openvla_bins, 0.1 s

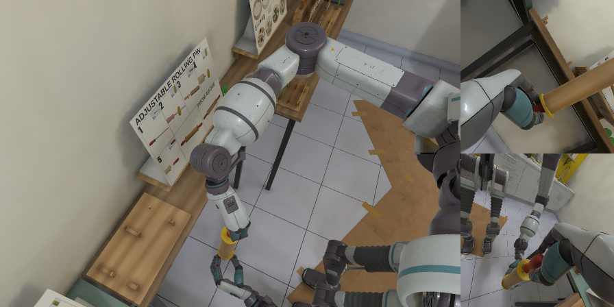R 6 221 883, -8 57 82, 49 74 -46, 22, tips 22 29 154, 22 87 155, 9 54 93. L -19 395 1132, -17 -84 51, 98 -12 13, 18, tips 21 -38 153, 29 -74 155, 6 -78 155. Base. Camera 1804, 6 -55 -83

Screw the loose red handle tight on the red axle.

129 128 128 131 105 94 47 128 128 128 128 128 128 128 128 128 128 128 128 128 128 128 6 128 128 128 128 128 128 128 128 128 128 128 128
